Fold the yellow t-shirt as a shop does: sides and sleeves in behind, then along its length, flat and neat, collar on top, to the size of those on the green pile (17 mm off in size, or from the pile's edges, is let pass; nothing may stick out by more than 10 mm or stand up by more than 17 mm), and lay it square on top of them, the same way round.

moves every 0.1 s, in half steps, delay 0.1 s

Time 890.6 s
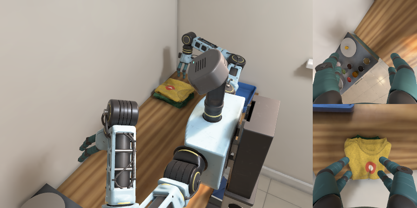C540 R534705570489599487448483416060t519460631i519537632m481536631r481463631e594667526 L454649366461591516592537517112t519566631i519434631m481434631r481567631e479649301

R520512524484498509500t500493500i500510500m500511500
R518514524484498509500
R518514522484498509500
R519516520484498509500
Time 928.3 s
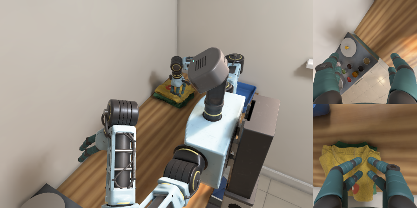C540 R523724546508599511443514419018t519482631i519517631m481517631r481484631e594666526 L454649366461591516592537517112t519566631i519434631m481434631r481567631e479649300

R505464507495498503500t500462500i500539500m500539500r500460500
R506464511495498505500t500465498i500539497m500539497r500460497
R507464516495498505500t500476497
R509464520495498505500t500487497
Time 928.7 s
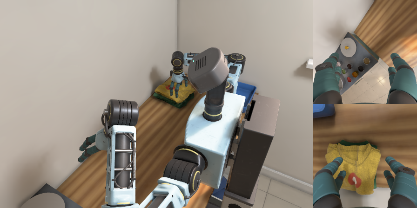C540 R524718548505599509444511418106t519438631i519560632m481560631r481440632e595665525 L454649366461591516592537517112t519566631i519434631m481434631r481567631e479649300

R510464524495498505500r500494498e504504499
R513466529495498505500e504504501
R513466531495498505500e504504499
R513468531495498505500e504500501
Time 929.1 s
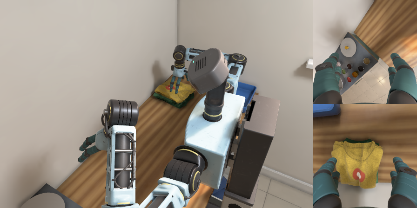C540 R525712552502600506444506417112t519430629i519570629m481570629r481430629e596666525 L453649366461591516592536517112t519566631i519434631m481434631r481567631e479649300

R513470531
R513472531497498504500
R511474530497498504500
R511474528497500504500
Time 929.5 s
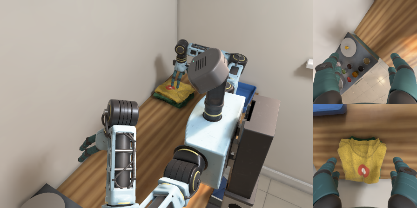C540 R527708558500600503445503416112t519430629i519570629m481570629r481430629e596665525 L454649366461591516592537517112t519566631i519434631m481434631r481567631e479649300

R509478526497500504500
R507484518
hold
hold
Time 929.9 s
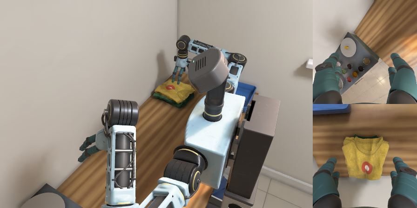C540 R529704562498600501445500416112t519430629i519570629m481570629r481430629e595665525 L454649366461591516592537517112t519566631i519434631m481434631r481567631e479649300

hold
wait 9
R497502491
R495506483502500498500
R491510472
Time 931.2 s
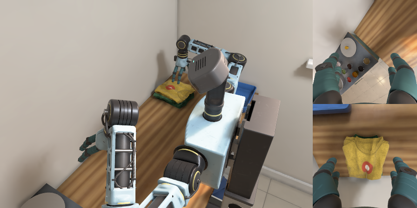C540 R528704562498600502445500416112t519430629i519570629m481570629r481430629e595665525 L454649366461591516592537517112t519566631i519434631m481434631r481567631e479649300

R488512465505502497500
R484514463
R484516463503502496500
R486514465
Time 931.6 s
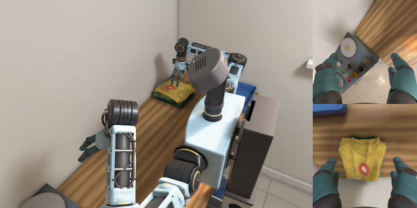C540 R526706557500600504445503417112t519430629i519570629m481570629r481430629e596665525 L454649366461591516592537517112t519566631i519434631m481434631r481567631e479649300

R491512472502500498500
R495506481
hold
hold
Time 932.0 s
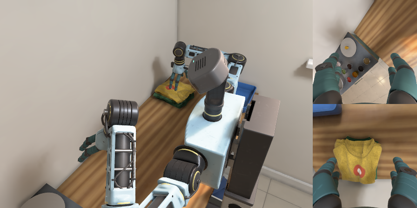C540 R524709552501600505444505417112t519430629i519570629m481570629r481430629e595665525 L454649366461591516592536517112t519566631i519434631m481434631r481567631e479649300

hold
R499500496500502498500t500505502i500493502m500494502r500507502
R497502491503502496500t500511502i500487502m500488502r500513502
R496504487505502497500t500511502m500488502r500511502
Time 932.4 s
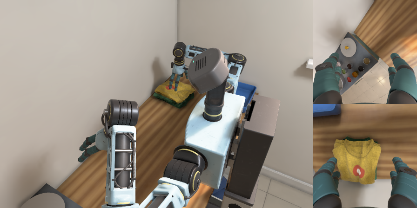C540 R524709552501600506444505417112t519432630i519568630m481568630r481432630e595665525 L454649366461591516592537517112t519566631i519434631m481434631r481567631e479649300

R496506487505502497500t500513501i500486501m500487501r500514501
R495508485507502495500t500513500i500488500m500487500r500513500
R495508485507502495500t500512500i500489500m500488500r500512500
R495508485507502495500t500512500i500489500m500488500r500512500
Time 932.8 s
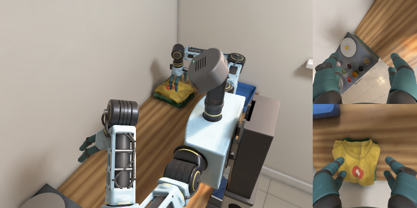C540 R523710550504600509443510418087t519449631i519552631m481552631r481448631e594665526 L454649366461591516592537517112t519566631i519434631m481434631r481567631e479649300

R495508485507502495500t500512500i500489500m500488500r500512500
R493510482507502493500t500512500i500489500m500488500r500512500
R493512482507502493500t500512500i500489500m500488500r500512500
R493512482507502493500t500512500i500488500m500488500r500512500
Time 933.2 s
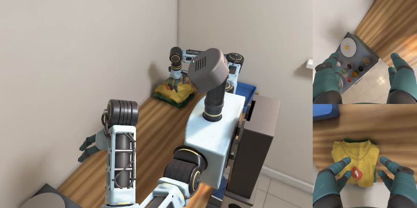C540 R522712547508599513443515419060t519463631i519540631m481539631r481461631e593665526 L454649366461591516592537517112t519566631i519434631m481434631r481567631e479649300

R493514482507502493500t500512500i500488500m500488500r500512500
R493514482507502493500t500512500i500488500m500488500r500512500
R495516483507502493500t500512500i500487500m500488500r500512500
R495516483509504494500t500512500i500487500m500487500r500512500
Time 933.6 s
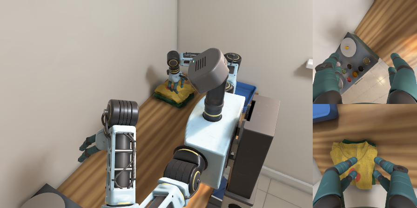C540 R520714545512598517443521421033t519478631i519526631m481526631r481475631e590666528 L454649366461591516592537517112t519566631i519434631m481434631r481567631e479649300

R495516485509504494500i500487500m500487500r500512500
R495516485510504492500t500506500i500494500m500492500r500506500
R494516487508502491500t500504500i500494500m500494500r500506500
R494518487507502493500t500504499i500494498m500495498r500505498
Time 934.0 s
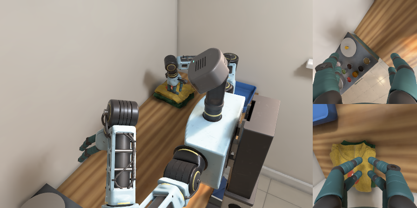C540 R520717542517596522442528424010t519488631i519514632m481513631r481486631e587666529 L454649366461591516592537517112t519566631i519434631m481434631r481567631e479649300

R496518487509502494500t500511495i500482493m500484493r500517493
R496518487509502494500t500501500i500498500m500499500r500502500
R498518487509502494500t500498501
R498518489507504493500e479500506
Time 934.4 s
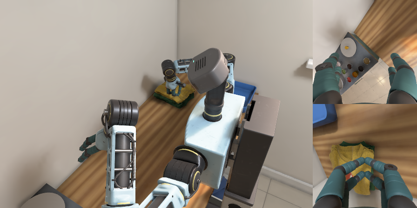C540 R519721540521594527442534426000t519493630i519507630m481507630r481493630e584667530 L454649366461591516592537517112t519566631i519434631m481434631r481567631e479649300

R498518489507504493500m500502501e479498506
R497518491507502495500e479500506
R497518491507502495500e481502505
R497518491507502495500
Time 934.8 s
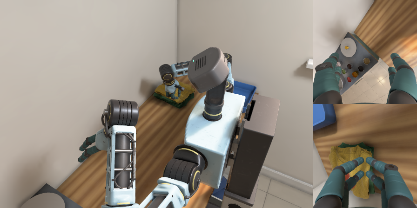C540 R518724539525592531443540428003t519490631i519510631m481510631r481490631e580667530 L454649366461591516592537517112t519566631i519434631m481434631r481567631e479649300

R497516493507502495500
R499516494507502495500
R499514494507502495500
R501514494
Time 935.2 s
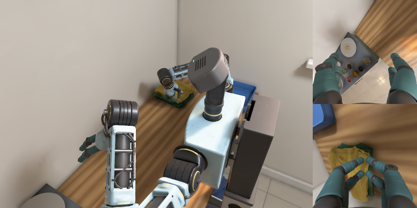C540 R518727538529590534443544431003t519490631i519510631m481510631r481490631e577668531 L454649366461591516592537517112t519566631i519434631m481434631r481567631e479649300

R501512496505502497500
hold
hold
R500500498
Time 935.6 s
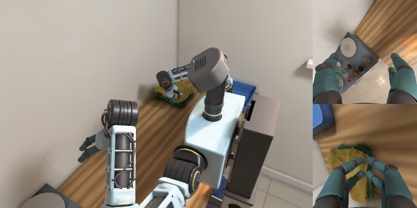C540 R517729538531588536443547433003t519490631i519510631m481510631r481490631e575669531 L454649366461591516592537517112t519566631i519434631m481434631r481567631e479649300

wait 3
R502502498
R502504498
R502508498
R500510500
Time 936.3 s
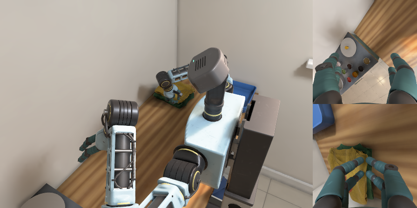C540 R517729537531588536443547433003t519490631i519510631m481510631r481490631e575669531 L454649366461591516592536517112t519566631i519434631m481434631r481567631e479649300

R500512500
R500512498500498502500
R502510498
R502510498
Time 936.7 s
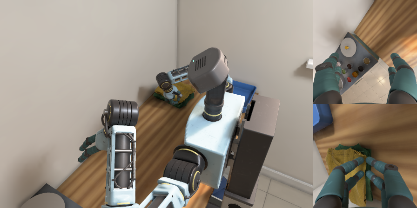C540 R517731537531588536443547433003t519490631i519510631m481510631r481490631e574669531 L453649366461591516592536517112t519566631i519434631m481434631r481567631e479649300

R502508500
R502508500
R504506503500498500500
R505504505
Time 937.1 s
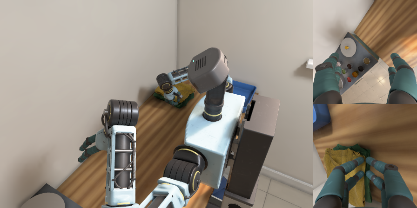C540 R517733537530588536443547432003t519490631i519510631m481510631r481490631e575669531 L454649366461591516592537517112t519566631i519434631m481434631r481567631e479649300

R507504507500498500500
R507502507500498500500
R508500510500496500500
R508500510498496502500
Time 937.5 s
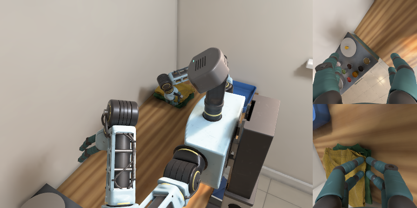C540 R518734538530588536444547431003t519490631i519510631m481510631r481490631e576670531 L454649366461591516592536517112t519566631i519434631m481434631r481567631e479649300

R506498509
R507498507498498502500
R507498507
R507498507500498502500
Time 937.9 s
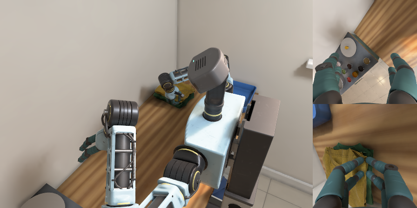C540 R519734540528589536445546430003t519490631i519510631m481510631r481490631e578669531 L454649366461591516592536517112t519566631i519434631m481434631r481567631e479649300

R507498507500498502500
R507498507498498502500r500499500
R507498507498498502500
R505496507
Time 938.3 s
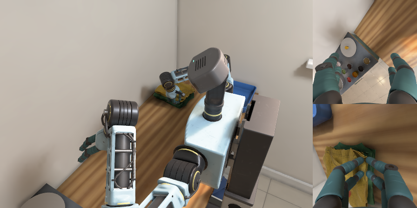C540 R520733541527589535446545429003t519490631i519510631m481510631r481490631e579669531 L454649366461591516592536517112t519566631i519434631m481434631r481567631e479649300

R505496507500498502500
hold
hold
hold
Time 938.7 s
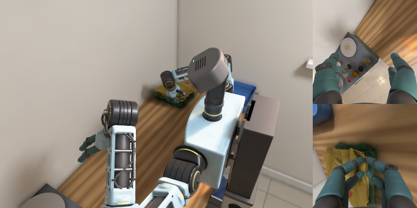C540 R520733543526590535446544428003t519490631i519510631m481510631r481490631e581669530 L454649366461591516592536517112t519566631i519434631m481434631r481567631e479649300

hold
R500500498
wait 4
R502498500498498500500
R504498503
R503498505498496502500
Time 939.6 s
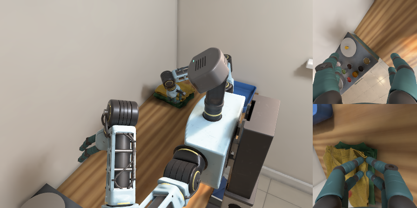C540 R520733543526590535447543427003t519490631i519510631m481510631r481490631e581669530 L454649366461591516592537517112t519566631i519434631m481434631r481567631e479649300

R505500505498496502500
R505498505498494502500
R506498503495494503500
R504498503493496505500
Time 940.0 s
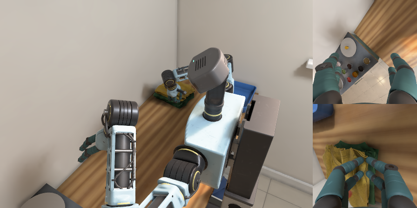C540 R521733544524591534448542425003t519490631i519510631m481510631r481490631e582668530 L454649366461591516592536517112t519566631i519434631m481434631r481567631e479649300

R503498505491498506500
R503498505486498508500
R505498505484498511500
R506498503484498511500
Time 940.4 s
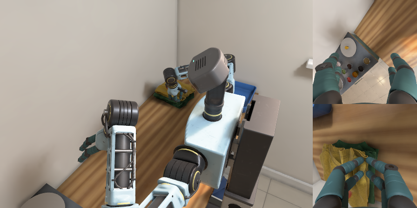C540 R521733544520594529448535422003t519490631i519510631m481510631r481490631e585668529 L454649366461591516592536517112t519566631i519434631m481434631r481567631e479649300

R506498503484498511500
R503498505484500511500
R503498505484500511500
R504498503484500511500r500501500
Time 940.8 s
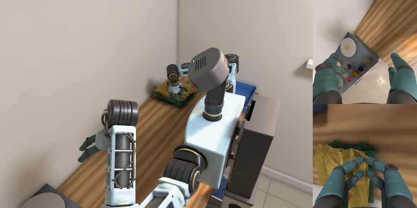C540 R521733545514597519447524419003t519490631i519510631m481510631r481490631e589667528 L454649366461591516592536517112t519566631i519434631m481434631r481567631e479649300

R504496503486498512500
R504496503486498510500
R502498500488498508500
Rr500499501
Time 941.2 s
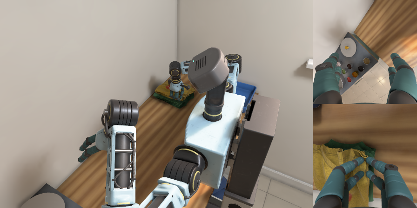C540 R522732545508599511446513417003t519490631i519510631m481510631r481491631e592667527 L454649366461591516592537517112t519566631i519434631m481434631r481567631e479649300

hold
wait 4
R504500501
hold
hold
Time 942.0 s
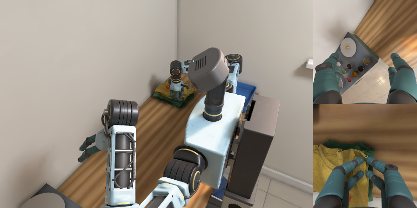C540 R522732545506599509446511416003t519490631i519510631m481510631r481490631e593667526 L454649366461591516592537517112t519566631i519434631m481434631r481567631e479649300

Rr500499500
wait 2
Rr500499500
R500502498
hold
R500504498
R502504500
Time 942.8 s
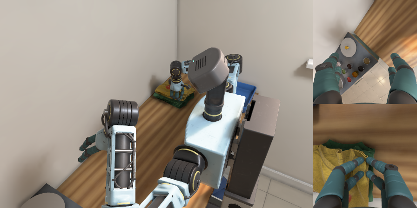C540 R522733545506599509446511416003t519490631i519510631m481510631r481490631e593667526 L454649366461591516592537517112t519566631i519434631m481434631r481567631e479649300

R502504500
hold
R502504498
R502504498t500499500
R502506500
Rr500498501
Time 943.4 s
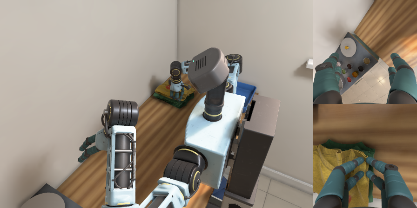C540 R522733545506599509446511416004t519490631i519510631m481510631r481490631e593667526 L454649366461591516592536517112t519566631i519434631m481434631r481567631e479649300

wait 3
R502502498
R502500498t500499501
R502498500
R502498500
R502496500r500498501
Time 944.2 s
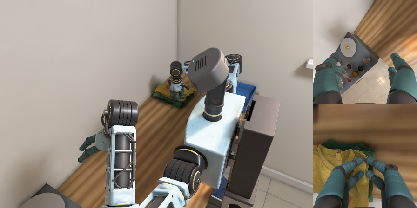C540 R522733545506599509446511416005t519489631i519510631m481510631r481490631e593667526 L454649366461591516592536517112t519566631i519434631m481434631r481567631e479649300

R502494498
R502492500
R502490500t500501500
R502490500
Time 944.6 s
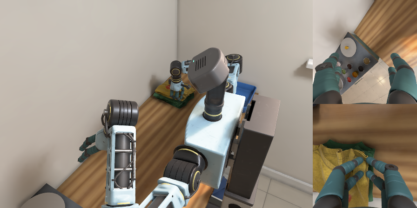C540 R522732545506599509446511416005t519489632i519510631m481510631r481489631e593667526 L453649366461591516592536517112t519566631i519434631m481434631r481567631e479649300

R502488498
R502486498r500501500
R500484498
R500480498
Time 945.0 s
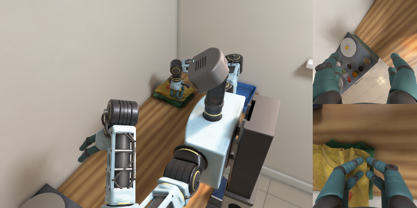C540 R522730545506599509446511416004t519490632i519510631m481510631r481489632e593666526 L454649366461591516592537517112t519566631i519434631m481434631r481567631e479649300

R500476500
R502476502
R503476505498502502500t500495500i500505500m500505500r500495500
R505478505t500483500i500517500m500517500r500483500
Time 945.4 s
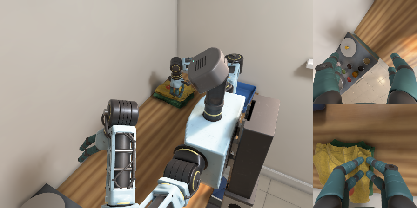C540 R522727545506599509446511416004t519490632i519510631m481510631r481490631e593666526 L454649366461591516592537517112t519566631i519434631m481434631r481567631e479649300

R505478507t500472500i500528500m500528500r500472500
R505476507500500502500t500464500i500536500m500536500r500464500
R505476507t500462499i500540499m500540499r500460499
R505474507500500502500t500467497i500537497m500537497r500463497
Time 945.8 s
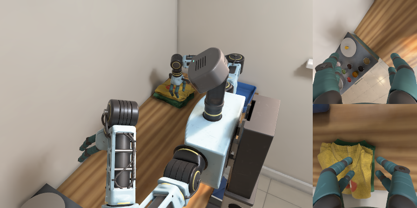C540 R522723547505600508445509417065t519458633i519539632m481539632r481461632e594666526 L454649366461591516592537517112t519566631i519434631m481434631r481567631e479649300

R504474509498500502500t500478496i500525496r500475496
R504474509
R504474509498502502500
R504474509
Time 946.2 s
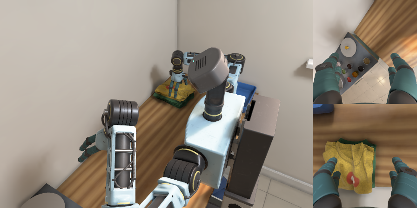C540 R523719548504600507445508417112t519431629i519569629m481569629r481431629e595665526 L454649366461591516592537517112t519566631i519434631m481434631r481567631e479649300

R504474509500502502500
R504474509500500502500i500501500
R505474507500500502500
R505476507498500502500
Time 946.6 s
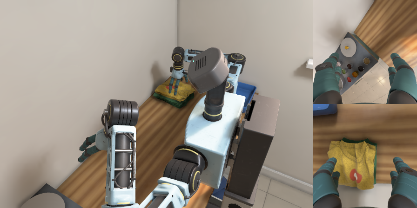C540 R524714550503600506445507417112t519430629i519570629m481570629r481430629e595665525 L454649366461591516592537517112t519566631i519434631m481434631r481567631e479649300

R505476507
R505478507498500502500
R503478507
R503486505500502502500
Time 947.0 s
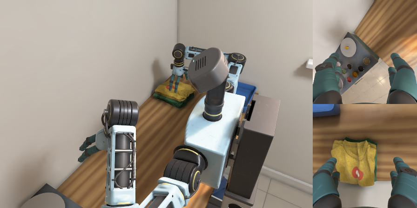C540 R524710551502600505445505417112t519430629i519571629m481570629r481430629e595665525 L454649366461591516592537517112t519566631i519434631m481434631r481567631e479649300

R502492500
hold
hold
hold
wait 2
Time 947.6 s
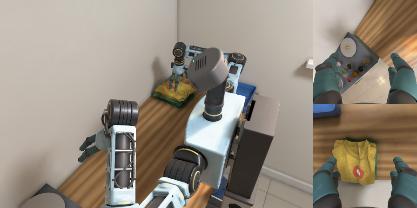C540 R524709552501600505444505417112t519430629i519571629m481570629r481430629e595665525 L454649366461591516592537517112t519566631i519434631m481434631r481567631e479649300

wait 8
R504496509
R509496518500498502500
R513494531498498502500
R518492538497498504500
R519492542495498503500
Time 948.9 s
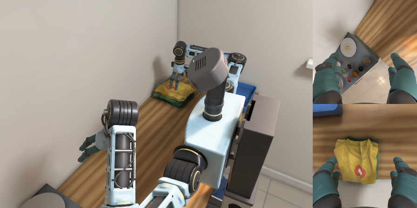C540 R525709555501600504444504417112t519430629i519571629m481570629r481430629e595665525 L454649366461591516592537517112t519566631i519434631m481434631r481567631e479649300

R518492544
R517492540498498502500
R513494531
R509496518500498502500
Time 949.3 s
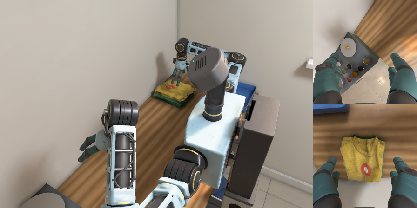C540 R528707562499600501445501416112t519430629i519571629m481570629r481430629e595665525 L454649366461591516592537517112t519566631i519434631m481434631r481567631e479649300

hold
hold
hold
hold
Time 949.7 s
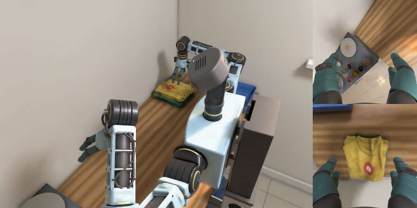C540 R529707564498600501446500416112t519430629i519571629m481570629r481430629e595665526 L454649366461591516592537517112t519566631i519434631m481434631r481567631e479649300

R498500500t500510502i500487502m500487502r500511502
R492502501
R488502500t500510502i500490502m500490502r500509502
R486504499t500514501i500486501m500487501r500514501
R486504501500500498500t500513500i500487500m500488500r500513500
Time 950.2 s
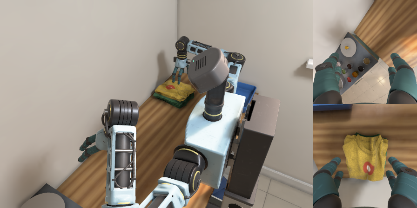C540 R528708565498600501446500416104t519439631i519559631m481559631r481439631e594665526 L454649366461591516592537517112t519566631i519434631m481434631r481567631e479649300

R484506501t500512500i500488500m500489500r500512500
R484506501t500512500i500489500m500490500r500511500
R482506501t500513500i500488500m500489500r500512500
R479508502t500512500i500488500m500489500r500512500
